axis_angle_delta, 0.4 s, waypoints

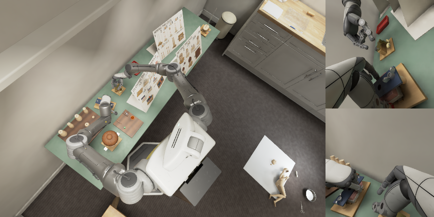R 699 -142 866, -30 53 -80, 87 50 0, 10, tips 15 32 134, 17 69 135, 7 47 80, -11 44 71. L 668 -4 805, 27 18 -94, -62 78 -2, 33, tips 13 -16 134, 18 -81 135, 7 -48 68, -11 -47 60. Base. Camera 147 204 2151, 12 -37 -92, -69 -70 19

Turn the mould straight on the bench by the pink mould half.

right position: 0.0 0.0 0.0; gripper: 1.0; thumb: 0.0 0.0 0.0; index: 0.0 0.0 0.0; middle: 0.0 0.0 0.0; ring: 0.0 0.0 0.0
left position: 0.4 -1.0 0.1; rotation: 0.01 -0.02 1.00 18.1; gripper: 1.8; thumb: 0.3 -2.9 -0.6; index: 0.2 2.8 -0.7; middle: 0.0 0.0 0.0; ring: 0.0 0.1 0.0
